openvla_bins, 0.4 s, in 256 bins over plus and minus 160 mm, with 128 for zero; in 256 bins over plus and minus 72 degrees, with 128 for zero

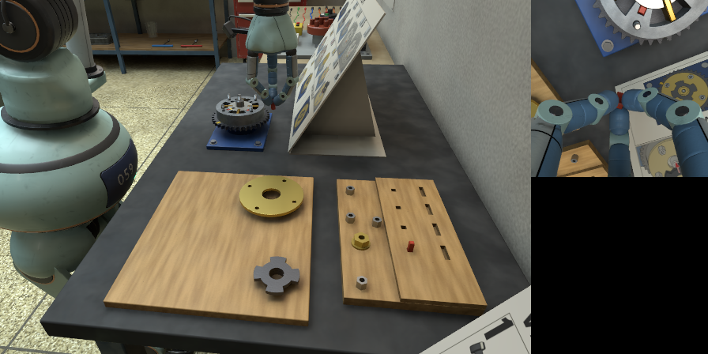R 14 -153 705, 3 83 55, 87 -30 40, 4, tips 0 -10 147, 10 6 147, -8 5 147. Base. Camera 1246, -3 -82 -57

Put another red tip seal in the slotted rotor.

97 97 182 127 114 118 0 128 128 128 128 128 128 128 128 128 128 128 128
